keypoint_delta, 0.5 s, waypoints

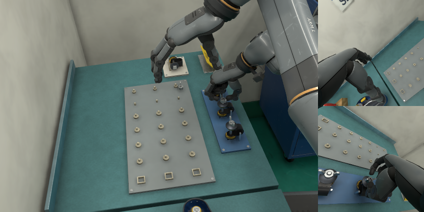R 143 683 780, 0 100 -1, -95 0 30, 9, tips 17 28 108, 25 64 109, 6 44 72, -13 41 63. L 26 385 550, 0 100 0, 100 0 -1, 96, tips 17 13 122, 29 -106 123, 6 -107 125, -18 -107 121. Camera 753, -6 66 75, 100 8 0

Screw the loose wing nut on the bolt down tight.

R500488498502500524498500476t499500500i500501500m500500501r500499504 L499500500
